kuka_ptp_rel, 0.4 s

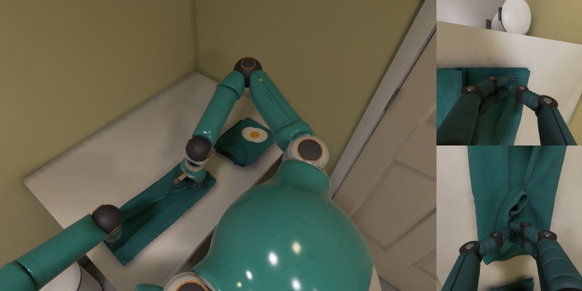R joints 128 57 -93 135 80 -76 108, 397 -78 829, 25 0 -97, 97 0 25, 0, tips 0 -6 142, 12 6 144, -12 7 144. L joints 130 81 -112 135 -119 61 92, 479 212 812, 43 0 -90, 90 0 43, 0, tips 0 5 143, 12 -8 144, -12 -6 144. Torso joints 360. Base. Camera -24 282 1646, 42 -51 -75, -77 -64 1

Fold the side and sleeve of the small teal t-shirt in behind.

R: PTP_REL {A1 0.23, A2 -2.24, A3 -1.74, A4 2.01, A5 -2.17, A6 0.04, A7 4.53}
L: PTP_REL {A1 -1.88, A2 0.79, A3 -0.32, A4 3.47, A5 -6.09, A6 1.10, A7 4.51}
